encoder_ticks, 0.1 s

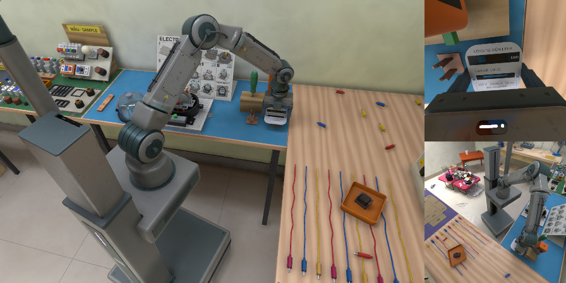R joints 9 47 -30 91 28 51 -65, 554 -278 44, 0 0 -100, 27 -96 0, 91. Torso joints 456. Base. Camera -325 -520 824, 58 38 -72, 50 -87 -6
2150,2578,1702,3078,2369,2624,1305,91,456,0,0,2048

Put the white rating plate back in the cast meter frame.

2105,2521,1686,3124,2347,2635,1337,87,456,0,0,2048
